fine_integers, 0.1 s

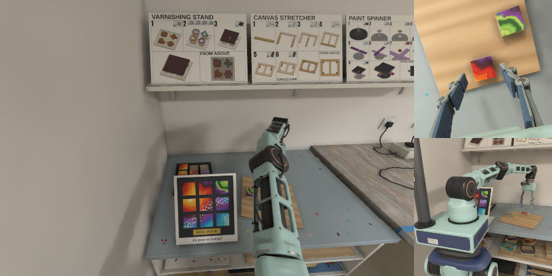R 609 -270 965, -21 8 -97, 33 94 0, 68. Base. Camera 9 126 1586, 85 -8 -52, -9 -100 0
60864,-26979,96498,-4939,-28736,-558,6767,0,0,0

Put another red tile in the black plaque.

60764,-26963,96355,-4915,-28747,-547,6768,-13,-21,0
